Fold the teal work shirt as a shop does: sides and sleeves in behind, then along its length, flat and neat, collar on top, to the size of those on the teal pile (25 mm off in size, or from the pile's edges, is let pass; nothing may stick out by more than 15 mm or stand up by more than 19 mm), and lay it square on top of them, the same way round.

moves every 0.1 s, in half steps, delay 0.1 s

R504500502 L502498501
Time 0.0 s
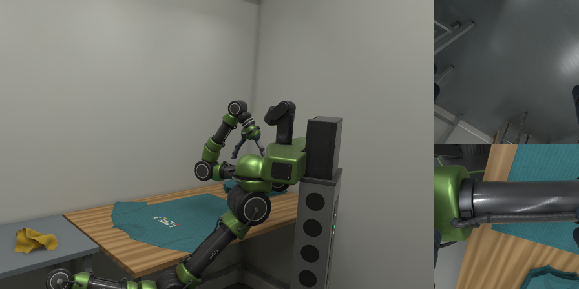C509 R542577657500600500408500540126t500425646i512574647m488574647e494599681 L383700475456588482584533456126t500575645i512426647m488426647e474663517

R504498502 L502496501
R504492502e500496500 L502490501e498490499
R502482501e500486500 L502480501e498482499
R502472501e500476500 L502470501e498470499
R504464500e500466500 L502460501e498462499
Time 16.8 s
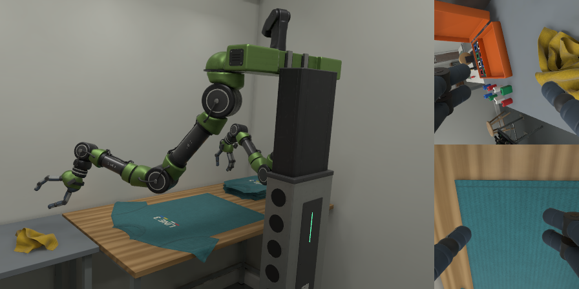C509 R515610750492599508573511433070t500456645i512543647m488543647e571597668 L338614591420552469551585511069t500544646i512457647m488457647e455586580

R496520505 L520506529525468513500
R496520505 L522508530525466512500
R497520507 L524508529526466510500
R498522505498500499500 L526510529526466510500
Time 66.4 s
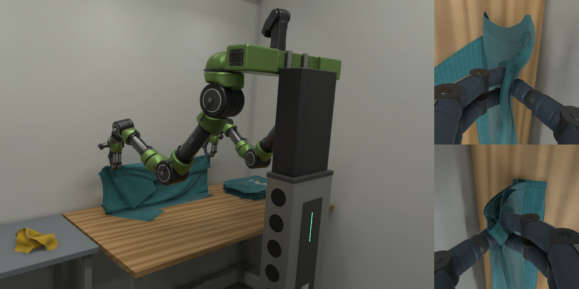C509 R492600775485598513572520434000t500489644i512503646m488504646e556583689 L381600671488598516440480578001t500511645i512493647m488493646e461584599

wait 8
R502498501 L498496499
R498496504 L497496503
R494494508 L493494506
R491492511 L489494510
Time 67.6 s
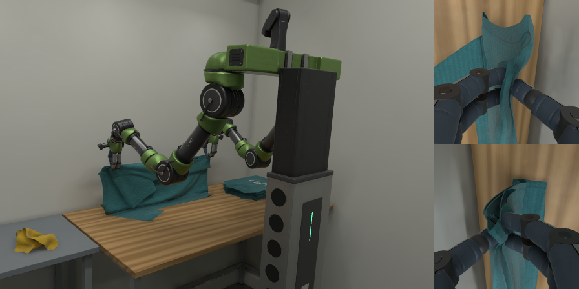C509 R492600776485598513572520434000t500489644i512503646m488504646e556582689 L380600672488598517440479577001t500511645i512493647m488493646e461583600

R488492517 L485492513
R485492519 L481490518
R481492522 L479490521
R481490522 L479492521
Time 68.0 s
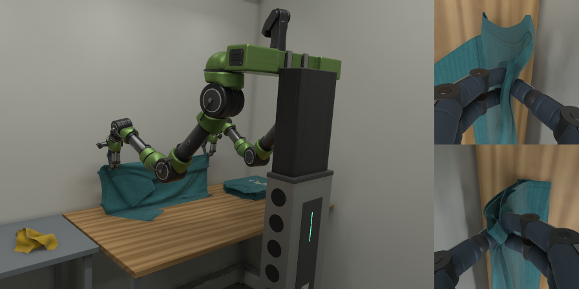C509 R489599779485598513572520434000t500489644i512503646m488504646e554580692 L378599675488598516440479578001t500511645i512493647m488493646e458581602

R482492520 L480492520
R485494518 L482492516
R488496512 L488494512
R491496509 L491496509
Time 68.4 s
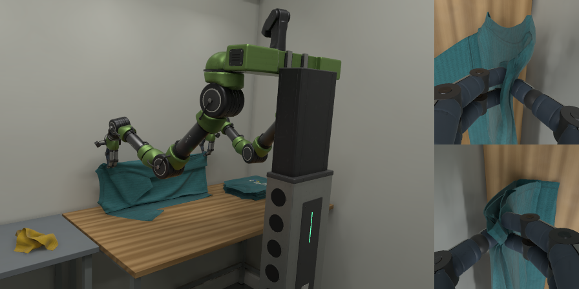C509 R487599782485598513572520434000t500489644i512503646m488504646e552577694 L375598678488598516440479578001t500511645i512493647m488493646e456578604

hold
L497498501
hold
hold
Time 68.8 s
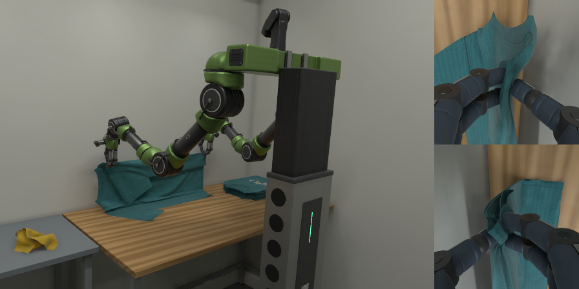C509 R486598783485598513572520434000t500489644i512503646m488504646e552576695 L374598679488598517440479578001t500511645i512493647m488493646e455577605

hold
hold
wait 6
R503498497 L502500496
R504500495 L504502495
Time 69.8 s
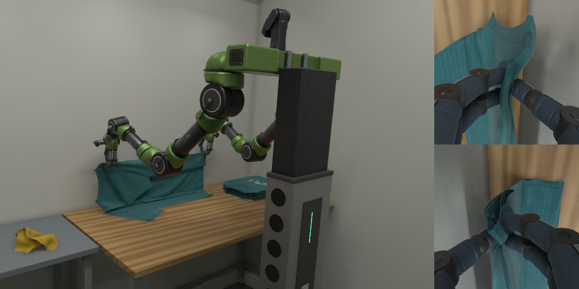C509 R486598783485598513572520434000t500489644i512503646m488504646e552576695 L374598679488598517440479578001t500511645i512493647m488493646e455577605

R507504494502500501500 L505504494
R508506493 L508506493
R510508492 L509508489
R511510490 L510512487
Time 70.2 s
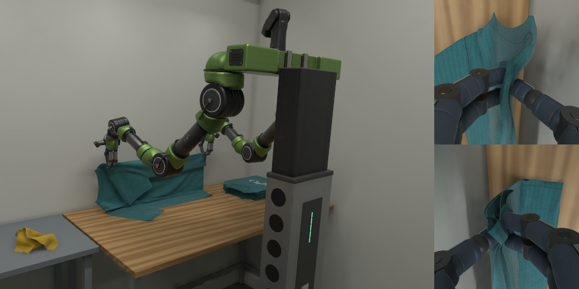C509 R486599782485598514572521434000t500489644i512503646m488504646e552577694 L375599678488598517440479577001t500511645i512493647m488493646e456578604

R513514486502502501500 L511514485501500503500
R516518485 L514516484
R517520481 L516520483
R520520480502500501500 L517524481502500501500
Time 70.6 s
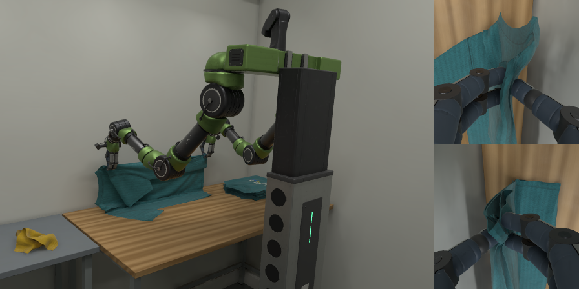C509 R488602780484598515572521434000t500489644i512503646m488504646e554580691 L376602676487598517440479577001t500511645i512493647m488493646e458581602

R521524479 L518524480
R522524477501500503500 L520526476502500501500
R522528475 L522526477
R524526476501500503500 L522528475
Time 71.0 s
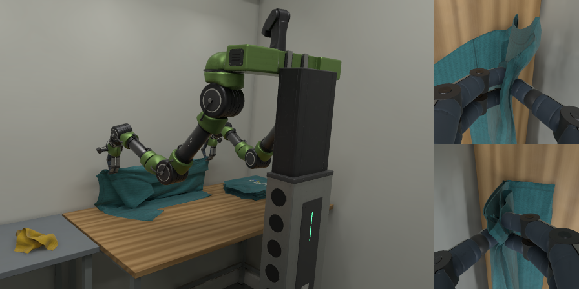C509 R491606777483597515572522434000t500489644i512503646m488504646e557584687 L379606673486597518441478577001t500511645i512493647m488493646e462585599

R524528476 L524528476502500501500
R524526476 L525528474
R525528474 L525528474
R525526474502500501500 L523526473502500501500
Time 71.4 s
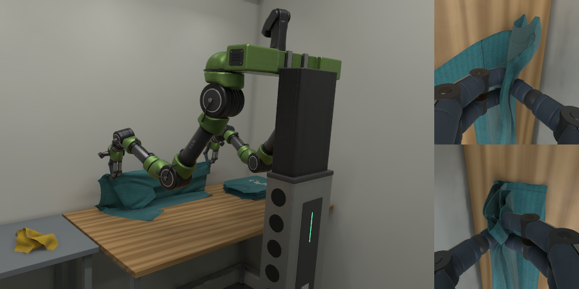C509 R495611773483597515572523434000t500489644i512503646m488504646e560588683 L383611669486597518441477577001t500511645i512493647m488493646e466588595

R525528474 L523526473
R525526474 L523526473
R525526474 L523526473
R525526474 L523526473501500503500
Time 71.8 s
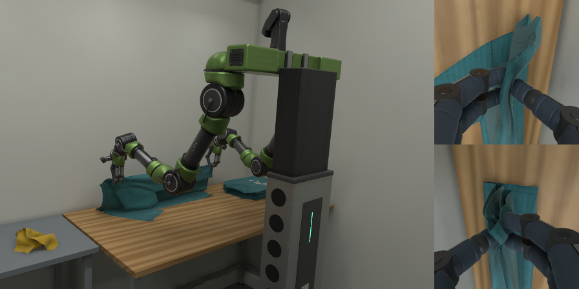C509 R498615769483597516572524434000t500489644i512503646m488504646e564592678 L386615666486597519441476577001t500511645i512493647m488493646e470592591

R525526474502500501500 L523528473
R525528474 L525526474
R525526474 L525526474
R525526474 L525526474502500501500
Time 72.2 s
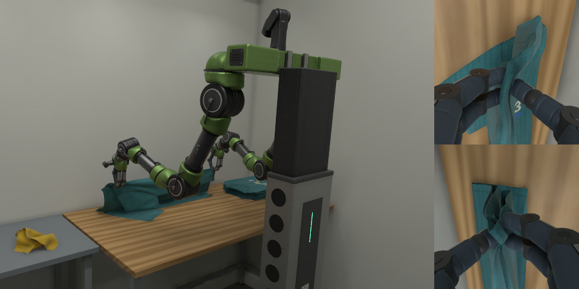C509 R502619765482597517572524434000t500489644i512503646m488504646e567595674 L389620662485597519441476577001t500511645i512493647m488493646e475595588

R525526474 L523526473
R525526474501500503500 L523526473
R525526474 L523526473
R525526474 L525526474
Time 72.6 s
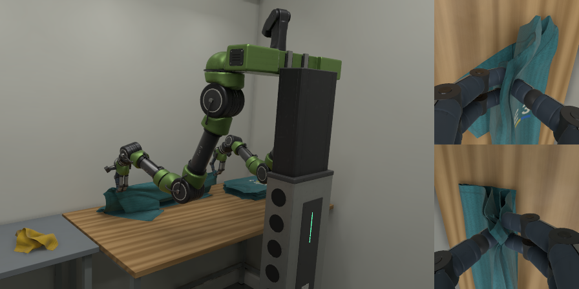C509 R505624762482597517571525435000t500489644i512503646m488504646e570597669 L393624658485597520441475577001t500511645i512493647m488493646e479597584

R525526474 L525526474502500501500
R525526474 L525526474
R525526474 L523526473
R525528474 L523528473
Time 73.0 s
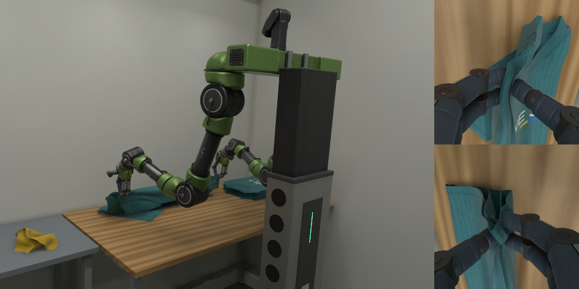C509 R509628758481597517571525435000t500489644i512503646m488504646e574599664 L396628654484597520441474577001t500511645i512493647m488493646e484599580

R525528474 L523526473
R524526476 L523526473
R524526476 L523526473
R524526476 L523528473
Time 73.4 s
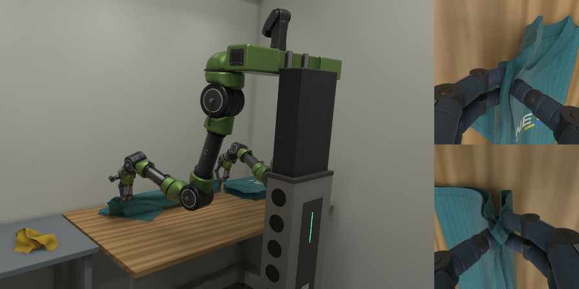C509 R512632754481597517571525435000t500489644i512503646m488504646e577601659 L400632650484597520441474577001t500511645i512493647m488493646e488601577

R525528474 L523528473
R525526474 L525528474
R525528474 L525526474
R523526473 L525526474
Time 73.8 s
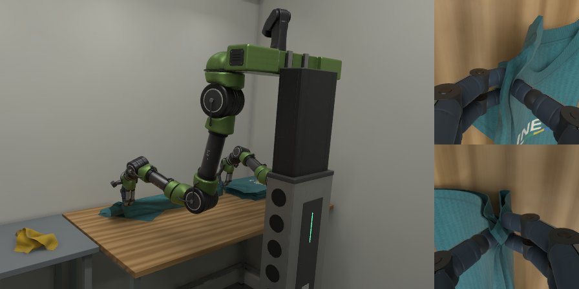C509 R516637750481597517571525435000t500489644i512503646m488504646e579602654 L403637646484597520441474577001t500511645i512493647m488493646e493602573

R523528473 L522526475
R523526473 L522528475
R525528474 L522526475
R525526474 L523526473
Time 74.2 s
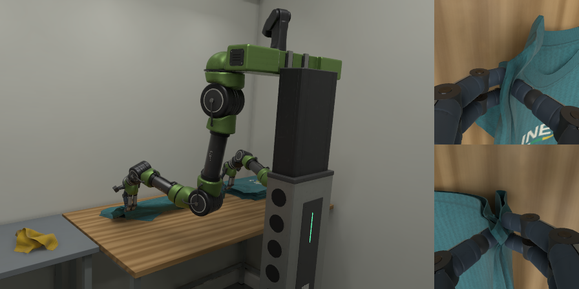C509 R519641746481597517571525435000t500489644i512503646m488504646e582603649 L407641643485597520441474577001t500511645i512493647m488493646e497603570

R525526474 L523526473
R524526476 L525526474
R524526476 L525526474
R524526476 L523526473
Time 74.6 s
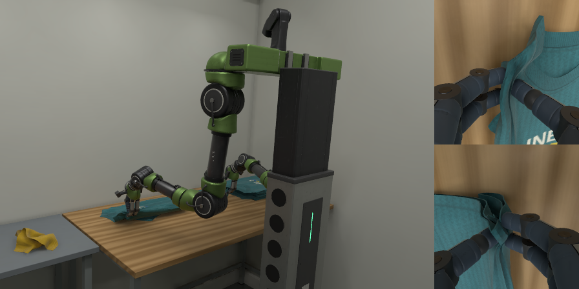C509 R523645742481597517571525435000t500489644i512503646m488504646e585603645 L410645639484597521441474576001t500511645i512493647m488493646e502604567

R524524476 L522524475
R522524477 L522522477
R521520479 L521520479
R518520480 L518518480
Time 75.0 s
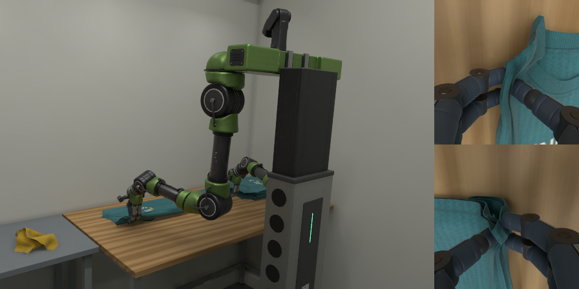C509 R526649739481597517571525435000t500489644i512503646m488504646e587604640 L413649635484597521441474577001t500511645i512493647m488493646e506604564

R516516483 L515518482
R514514484 L514516484
R512512488 L510512487
R511510490 L509510489
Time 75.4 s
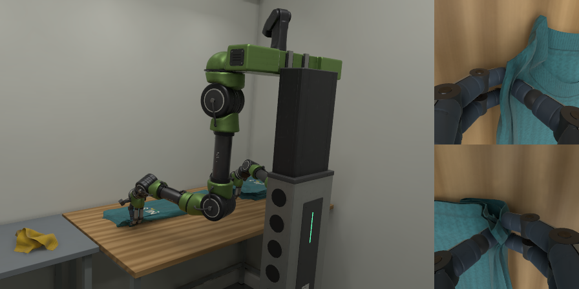C509 R528652737481597517571525435000t500489644i512503646m488504646e588604638 L416652633484597520441474577001t500511645i512493647m488493646e508604563

R510506493 L509506491
R508504493 L508506493
R504502495
hold
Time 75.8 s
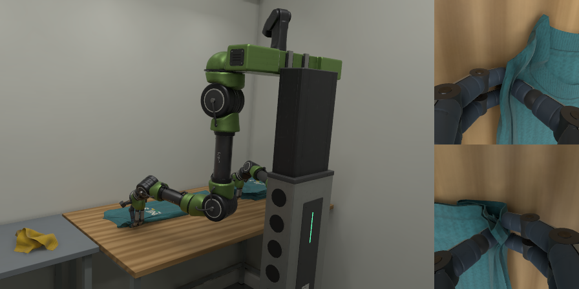C509 R529653736481597517571525435000t500489644i512503646m488504646e589604636 L417653632484597520441474576001t500511645i512493647m488493646e509604562

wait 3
R503498497t500525485i500481489m500480489 L502498496t500474484i500522488m500520489
Rt500507495i500500497m500499497 L502498496498500499500t500492494i500503496m500502497
R506498496499500497500t500483501i500524501m500523501 L503498493496500498500t500517500i500479500m500479501
R507498494497500497500t500473502i500527501m500531501 L505498494495500498500t500527501i500475500m500473501
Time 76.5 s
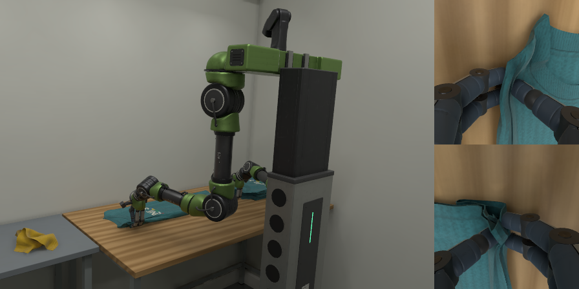C509 R529653735481597517571525435000t500489643i512505645m488506645e589604636 L417653632485597520441475577003t500512644i512492646m488491645e509604562

R508498493496500494500t500469502i500535501m500535501 L506498492495500496500t500531502i500467501m500468501
R506498492494500493500t500482501i500521500m500520500 L508496493495500496500t500518501i500480500m500482500
R506498492494500493500t500494500i500510500m500508500 L508498493495500496500t500506500i500490500m500492500
R506498492494500495500m500501500 L508498493494500495500i500498500m500499500
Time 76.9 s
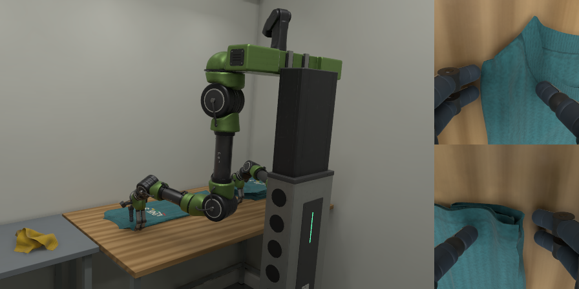C509 R530653734484598515572522434061t500460646i512538647m488538647e589604637 L418653631487598517440478577061t500540645i512462647m488462647e509604562

R508498493495500496500t500501500 L508498493494500495500t500499500i500501500
R508498493495500496500 L508498493494500495500t500499500
R508498493496500494500 L508498493495500496500
R509498491494500493500 L508498493495500496500
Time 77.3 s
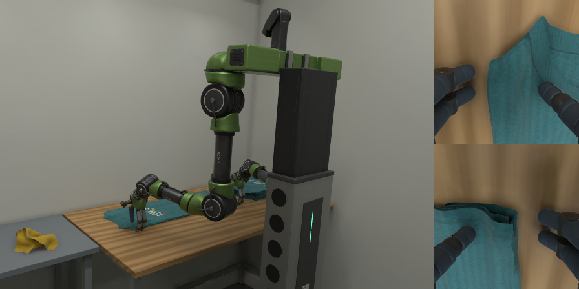C509 R531653733487598512573518434061t500460646i512538647m488539647e589604637 L419653630489598514440482578061t500540645i512462647m488462647e509604563

R507498490 L508498493494500495500
R508498493495500496500 L508498493
R506498492495500496500 L508498493494500495500
R508498493495500496500 L509498491
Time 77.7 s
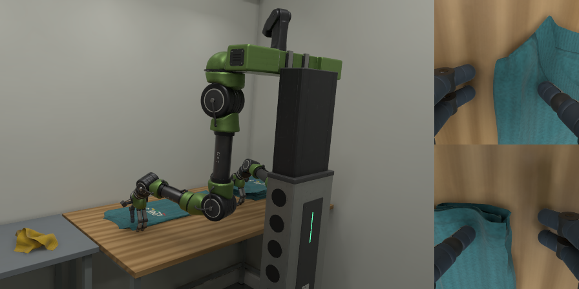C509 R532653732490599510573514433061t500460646i512538647m488539647e588604637 L420653629491599511440486578060t500540645i512462647m488462647e508604563

R508498493495500496500 L508498493495500496500
R508498493496500494500 L508498493495500496500
R508496493496500494500 L508498493494500495500
R506496492496500494500 L506496492
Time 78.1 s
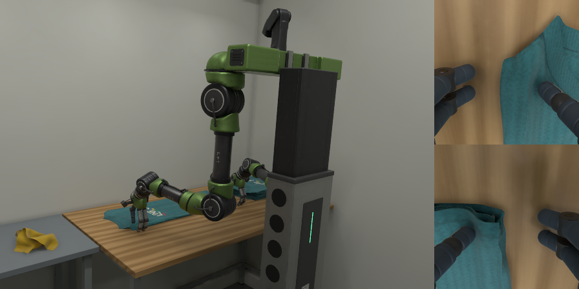C509 R533653731492599507573510433061t500460646i512538647m488539647e588604638 L421653627494599509439489579060t500540645i512462647m488462647e508604563

R506496492495500496500 L506496492493500497500
R506498492495500496500 L506496492495500498500
R508498493495500496500 L508498493495500496500
R508498493495500496500 L508498493495502496500
